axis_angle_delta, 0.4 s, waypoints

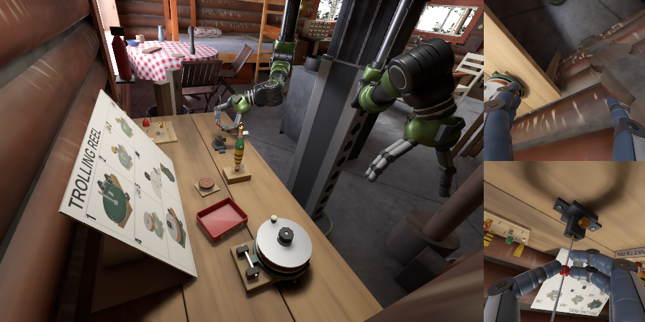R 465 -91 929, 76 5 -64, -33 88 -33, 9, tips 0 -12 130, 12 15 135, -12 13 131. L 308 471 1033, 21 17 -96, -66 75 -1, 126, tips 0 75 145, 12 -74 147, -12 -74 147. Base. Camera 826 556 1318, -48 -65 -59, -83 54 9

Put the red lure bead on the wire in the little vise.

right position: 0.0 0.0 -1.4; rotation: -0.02 0.96 -0.28 0.2; gripper: 0.6; thumb: 0.0 0.2 -0.1; index: 0.0 0.0 0.0; middle: 0.0 -0.4 -0.2
left position: 0.0 0.0 0.0; rotation: -0.84 0.55 -0.01 0.2
base: 0.0 -0.1 0.0
